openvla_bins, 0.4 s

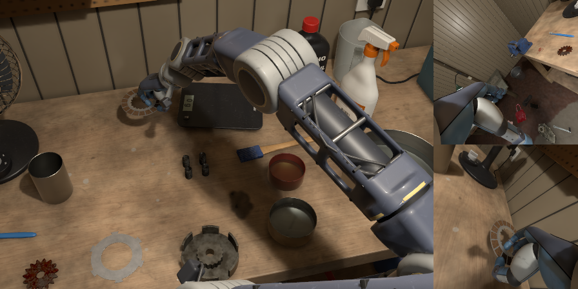R -153 -91 1133, -2 65 76, -85 -41 34, 11, tips 14 23 91, 15 54 92, 5 38 53, -9 35 48. L -105 285 526, 0 66 75, 98 -16 14, 81, tips 13 10 103, 18 -89 104, 3 -89 105, -11 -90 102. Camera 857, 0 -66 -75

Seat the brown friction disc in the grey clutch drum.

156 158 73 128 81 76 0 128 128 128 128 128 128 128 128 128 128 129 127 128 128 128 128 128 128 255 128 128 128 128 128 128 128 128 128 128 128 128
